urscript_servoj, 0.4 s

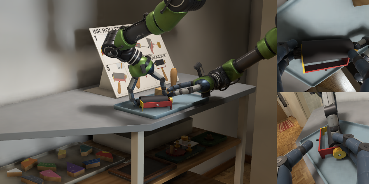R joints -11 11 42 91 -87 -22, 484 71 63, 50 84 -19, 82 -54 -19, 44, tips 0 -28 146, 12 26 146, -12 41 149. L joints 1 38 27 42 -103 47, 557 124 44, -16 -22 -96, -59 -76 27, 97, tips 0 58 145, 12 -55 146, -12 -58 146. Torso joints 747. Base. Camera -483 1369 473, 64 -73 -25, -75 -66 1
servoj([-0.1837, 0.1893, 0.7311, 1.5801, -1.5269, -0.3759]) # right
rq_move(165) # right
set_thumb([0.000, -0.028, 0.146]) # right
set_index([0.012, 0.026, 0.146]) # right
set_middle([-0.012, 0.041, 0.149]) # right
servoj([0.0090, 0.6680, 0.4652, 0.7327, -1.7942, 0.8150]) # left
rq_move(58) # left
set_thumb([0.000, 0.058, 0.145]) # left
set_index([0.012, -0.055, 0.146]) # left
set_middle([-0.012, -0.058, 0.146]) # left
set_torso([0.747])
set_base([0.000, 0.000, 0.0000])

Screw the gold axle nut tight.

servoj([-0.1457, 0.0856, 0.9528, 1.5640, -1.5688, -0.2417]) # right
rq_move(173) # right
set_middle([-0.012, 0.031, 0.148]) # right
servoj([-0.0049, 0.6431, 0.4757, 0.7140, -1.7621, 0.8140]) # left
rq_move(87) # left
set_thumb([0.000, 0.031, 0.147]) # left
set_index([0.012, -0.056, 0.146]) # left
set_middle([-0.012, -0.014, 0.143]) # left
set_base([0.000, 0.000, -0.0002])
